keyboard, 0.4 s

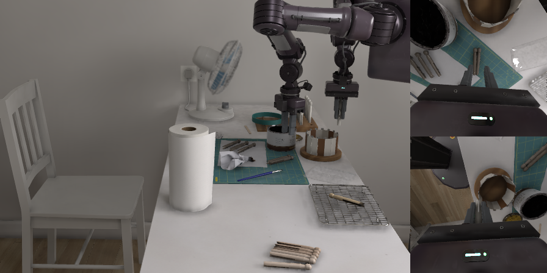R 483 534 1919, 0 100 1, -99 0 12, 12. L 292 570 1855, 0 100 0, 54 0 -84, 25. Base. Camera 687, 0 31 95, 100 0 0

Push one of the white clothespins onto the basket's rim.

R> f37 x12
